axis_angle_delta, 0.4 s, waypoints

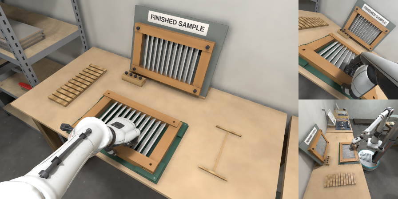R 388 411 47, -3 4 -100, 89 45 0, 35, tips 22 38 176, 34 94 178, 8 93 177, -14 61 80, -32 59 73. Base. Camera 244 -6 736, 40 58 -71, 82 -57 0

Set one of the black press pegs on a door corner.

position: 0.0 0.0 0.0; gripper: 4.5; thumb: 0.0 -0.5 0.0; index: 0.0 0.4 0.0; middle: 0.0 0.4 0.0; ring: 0.0 0.0 0.0; little: 0.0 0.0 0.0
base: 0.0 0.0 0.0
